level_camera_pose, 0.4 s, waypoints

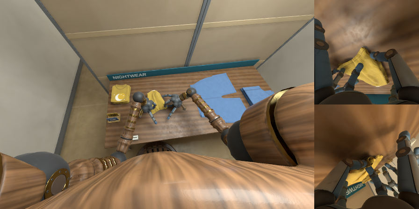R 83 924 445, -70 71 -11, -70 -71 -11, 0, tips 0 -12 176, 124 0 174, 0 8 173, -115 0 177. L -67 900 400, 22 97 10, -89 24 -40, 36, tips 0 28 179, 144 0 159, 0 -28 178, -146 0 157. Base. Camera 969, 0 89 45, 100 0 0
R521731361430571489430429489000t500500500i500500500m500500500r500500500 L483725350522597510411524460036t500500500i500500500m500500500r500500500 B500500500

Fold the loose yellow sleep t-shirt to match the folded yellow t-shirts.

Rt500522484i505500496m500473478 L486726350519598509412521458036i502500498m500499500
